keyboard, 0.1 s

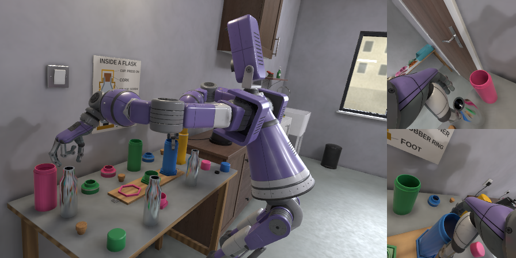R -63 403 1220, 1 100 1, -25 -1 97, 79, tips 15 -1 124, 24 93 125, 6 94 126, -10 40 66. L -380 360 789, 0 100 0, 72 0 70, 48, tips 15 -15 125, 24 -78 126, 7 -78 125, -10 -41 66. Base. Camera 571, 3 24 97, 99 -13 0

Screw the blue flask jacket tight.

R> a1 q12
